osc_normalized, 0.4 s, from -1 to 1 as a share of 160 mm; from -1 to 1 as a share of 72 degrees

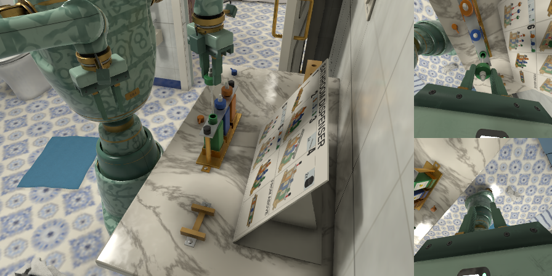R 362 -199 221, 0 0 -100, -19 -98 0, 33. L 498 12 260, 0 0 -100, 98 -19 0, 32. Base. Camera 925 -487 638, -50 55 -66, 76 64 -4

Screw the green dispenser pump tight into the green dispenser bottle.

[0.000, 0.000, 0.000, 0.000, 0.000, 0.000, 0.41, 0.006, -0.003, -0.359, 0.000, 0.000, 0.000, 0.59, 0.000, 0.000, 0.000]
